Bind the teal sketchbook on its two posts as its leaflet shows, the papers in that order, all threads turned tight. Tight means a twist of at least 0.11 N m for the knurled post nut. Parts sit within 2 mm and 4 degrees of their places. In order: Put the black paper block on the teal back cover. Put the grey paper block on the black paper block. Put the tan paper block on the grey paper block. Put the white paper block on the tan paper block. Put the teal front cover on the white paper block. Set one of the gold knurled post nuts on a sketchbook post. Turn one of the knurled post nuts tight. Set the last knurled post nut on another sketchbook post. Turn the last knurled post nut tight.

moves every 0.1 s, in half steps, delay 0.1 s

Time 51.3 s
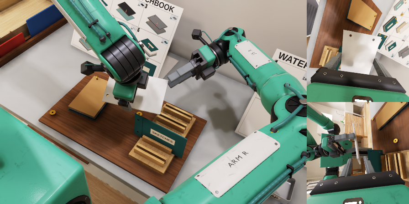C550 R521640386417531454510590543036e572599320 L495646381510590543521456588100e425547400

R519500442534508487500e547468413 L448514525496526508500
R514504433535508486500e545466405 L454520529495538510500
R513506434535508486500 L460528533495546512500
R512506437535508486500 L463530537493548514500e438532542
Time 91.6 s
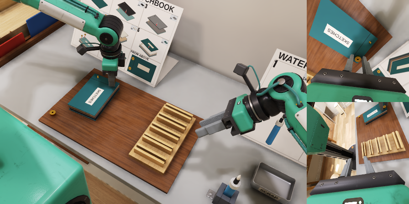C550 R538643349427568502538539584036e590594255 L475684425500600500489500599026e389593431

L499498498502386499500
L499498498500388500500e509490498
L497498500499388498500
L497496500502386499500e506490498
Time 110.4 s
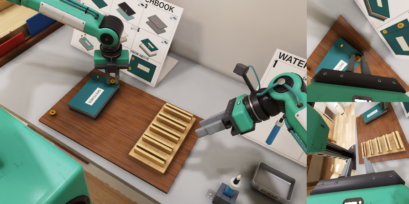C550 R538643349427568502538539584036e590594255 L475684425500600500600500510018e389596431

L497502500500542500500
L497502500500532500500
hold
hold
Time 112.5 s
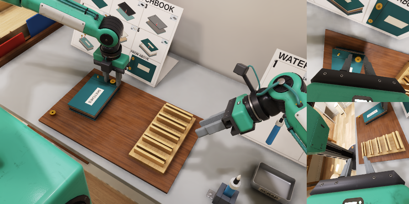C550 R538643349427568502538539584036e590594255 L475685425500600500592500462036e388597431

L499480498500486500500
L499478498500464500500e506486498
L491480492500440500500e493484498
L476484484500420500500e480488498
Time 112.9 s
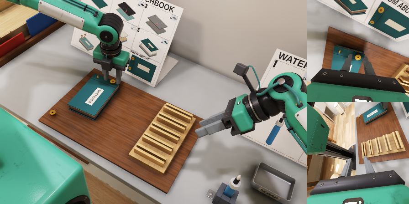C550 R538643349427568502538539584036e590594255 L475682425500600500596500473036e388595431

L465486477500410500500e472486498
L460486474500406500500e473484496
L457488471500404500500e471488496
L456494469500404500500e463492497
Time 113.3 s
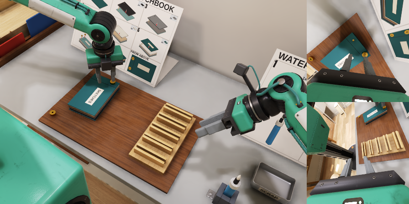C550 R538643349427568502538539584036e590594255 L469679420500600500593500536036e382592431

L452498467500404500500e465496496
L452500467500404500500e465496496
L453500466500404500500e462494495
L455500468500406500500e462498495
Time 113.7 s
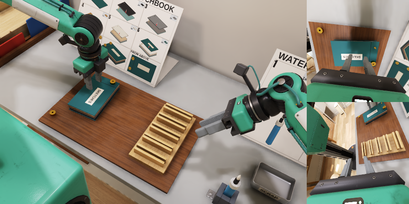C550 R538643349427568502538539584036e590594255 L460678414500600500548500588036e374590429

L452500467500404500500e461500494
L452498467500404500500e465502493
L452498467500404500500e462502493
L453500466499404498500e461504491
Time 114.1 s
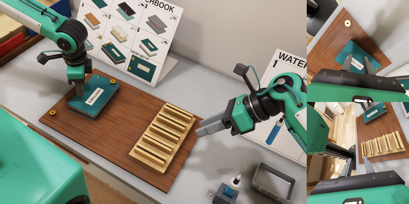C550 R538643349427568502538539584036e590594255 L450678407500600500480500598036e366590428

L453500466499404498500e463506490
L452500467500404500500e463508490
L452500467500404500500e464510488
L456506469500404500500e465514490
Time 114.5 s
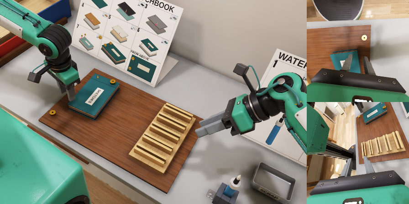C550 R538643349427568502538539584036e590594255 L440678400500600500421500561036e357591426

L460510471500406500500e469520492
L460512471500404500500e469518492
L468512477499404498500e477516491
L481516487499404498500e489514496
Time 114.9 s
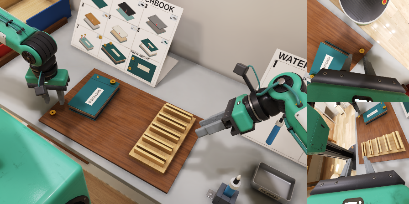C550 R538643349427568502538539584036e590594255 L432680394500600500400500495036e349594423

L493518495500416500500e500516503
L497518497500434500500
L499512498500458500500
hold
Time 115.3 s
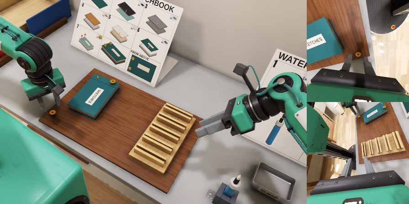C550 R538643349427568502538539584036e590594255 L429684392500600500421500439036e348597423

L499500498500496500500
hold
hold
R499498498 L499508498
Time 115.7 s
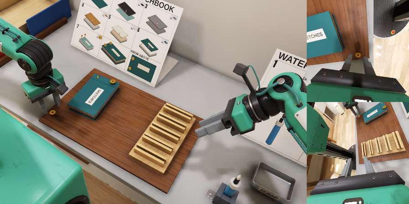C550 R538643349427568502538539584036e590594255 L429684392500600500427500432036e348598423

L499516498e503520503
L497524500e497532503
L497526500e497530503
L499524498e501518504
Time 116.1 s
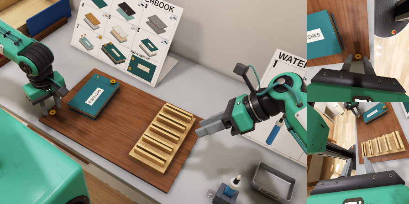C550 R538643349427568502538539584036e590594255 L429688392500600500426499432036e348602424

L500518497e507508505
L499510498
hold
hold
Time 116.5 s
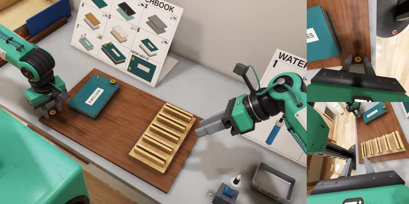C550 R538643349427568502538539584036e590594255 L429692392500600500426500432036e348604424

L499498498502500499480
hold
L499498498500500500500
hold
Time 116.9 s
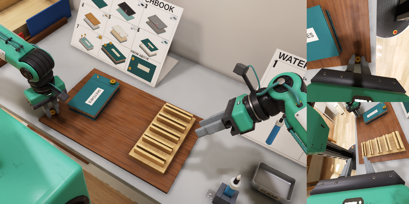C550 R538643349427568502538539584036e590594255 L429692392500600500426500432018e348605424

hold
hold
L501484502
L504468505
L510442512500494500500
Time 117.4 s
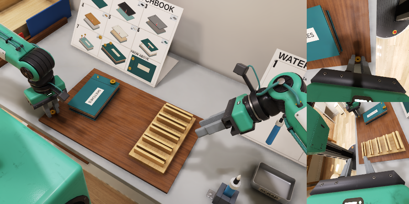C550 R538643349427568502538539584036e590594255 L429691392500600500426500432018e348604424

L518426521500488500500
L535432541500484500500e515462503
L552452558500480500500
L563474572500478500500
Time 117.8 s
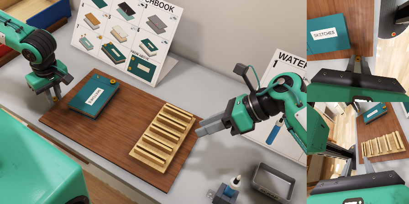C550 R537643349427568502538539584036e590594255 L433678398500600500431500427018e348598423

L564492576500478500500
L566498578500478500500e562494518
L566498578502478499500e561492517
L562500573502480499500e557500515
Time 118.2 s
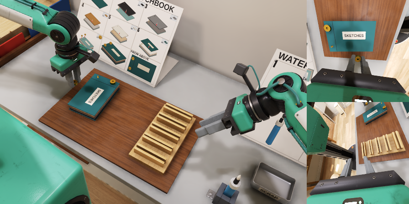C550 R538643349427568502538539584036e590594255 L447675414499600499444499417018e359595427

L557504567502480499500e556504513
L541508549502482499500e545504509
L526508531502488499500
L509506514502494499500
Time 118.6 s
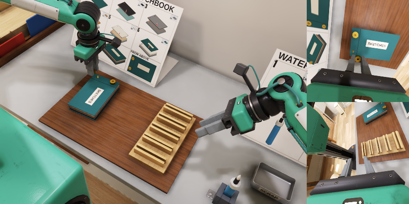C550 R538643349427568502538539584036e590594255 L459676428500600500457499410018e370595430

L503500503
hold
L499498498
L499500498
L500506500
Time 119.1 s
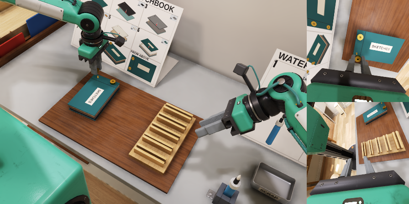C550 R538643349427568502538539584036e590594255 L461677430500600500460500409018e372596430

L503514503
L503518503
L503518503
L500514500
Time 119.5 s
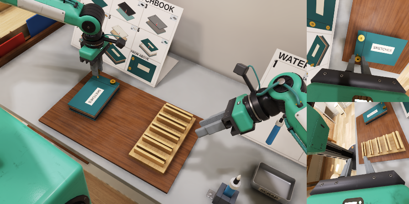C550 R538643349427568502538539584036e590594255 L462680431500600500460500409018e373597430

L498510501
L497506500
L499508498
L499508498
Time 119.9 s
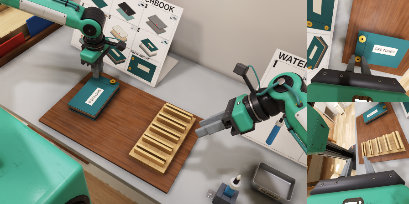C550 R538643349427568502538539584036e590594255 L462682431500600500459500409018e373598431

L499506498
hold
L497506500
L497506500
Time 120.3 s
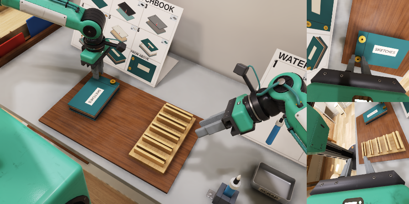C550 R538643349427568502538539584036e590594255 L462683431500600500459500409018e374599431

hold
L497506500500506500500
L497506500500544500500
L497504500500586500500e506502500
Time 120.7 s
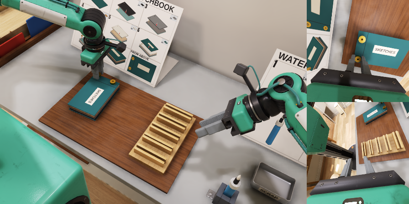C550 R538643349427568502538539584036e590594255 L462683431500600500458500409018e374599431

L497504500498606501500
L499502498500612500500e506502500
L500502500500610500500
L500502500500612500500
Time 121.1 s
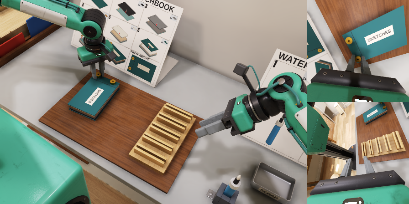C550 R538643349427568502538539584036e590594255 L462684431500600500409500457018e374599431

L500500500500610500500e501504502
L499498498500610500500
L499498498500612500500e503498500
L499498498500610500500
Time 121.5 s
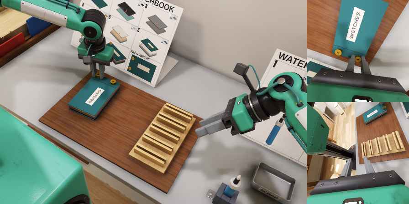C550 R538643349427568502538539584036e590593255 L462684431500600500407500537018e374600431

L499496498500610500500
L499498498500610500500e506502500
L497500500500610500500
L497498500500608500500e503500500
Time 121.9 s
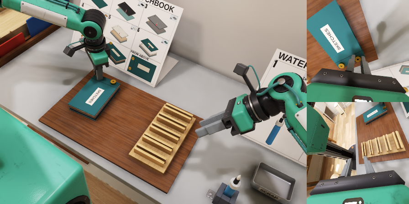C550 R538643349427568502538539584036e590594255 L462684431500600500464500593018e373600431

L499498498500608500500
L499498498500610500500e506498500
L497500500500610500500
L499498498502610499500
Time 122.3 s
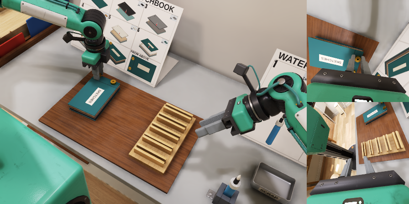C550 R538643349427568502538539584036e590594255 L462684431500600499542501591018e373600431

L499500498500610500500e501506502
L497498500500610500500
L499498498500608500500e506498500
L499500498502608499500
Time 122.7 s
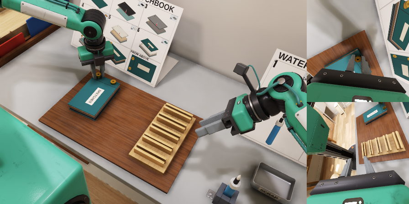C550 R538643349427568502538539584036e590593255 L462684431500600500595500532018e373601431

L499498498502612499500
L499498498500610500500e506498500
L499498498500610500500
L499498498500610500500
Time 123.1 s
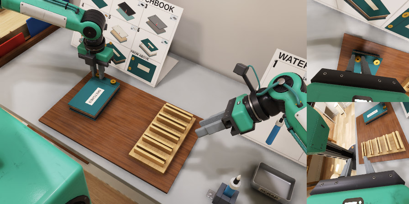C550 R538643349427568502538539584036e590594255 L462684431500600500588500453018e373601431

L499498498500610500500e506504500
Re500494506 L499500498500602500500
L499498498500566500500
hold
